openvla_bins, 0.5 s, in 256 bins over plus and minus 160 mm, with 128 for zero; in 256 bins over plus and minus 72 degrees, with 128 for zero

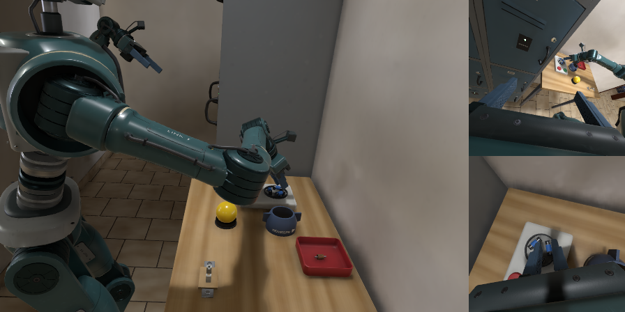R 139 80 991, 40 69 60, 52 37 -77, 19. L -287 -313 1165, 74 67 -2, -11 10 -99, 110. Base. Camera 1386, 7 -92 -40

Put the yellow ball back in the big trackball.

99 111 95 124 123 134 167 128 128 128 128 128 128 255 128 128 128
